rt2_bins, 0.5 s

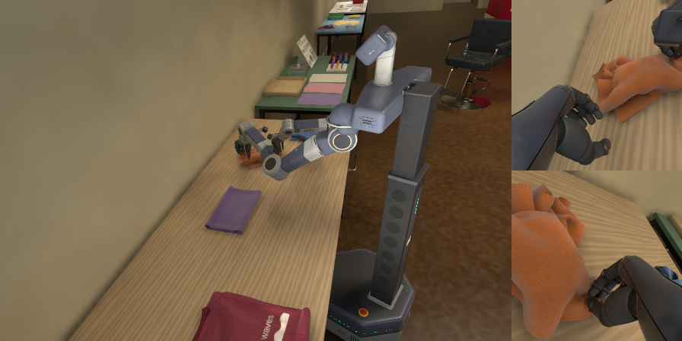R 637 -107 847, 0 0 -100, 91 -42 0, 0, tips 16 41 122, 21 56 125, 4 56 124, -12 53 122, -28 55 109. L 665 123 939, 0 0 -100, -83 55 0, 31, tips 15 -24 124, 21 -70 125, 4 -70 125, -13 -71 122, -27 -72 109. Base. Camera -381 1224 1801, 57 -63 -54, -77 -63 -9

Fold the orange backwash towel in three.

0 137 106 144 129 128 144 255 128 128 128 128 128 128 128 128 128 128 128 128 128 128 128 128 128 128 128 128 128 171 128 128 128 128 128 128 128 128 128 128 128 128 128 128 128 128 128 128
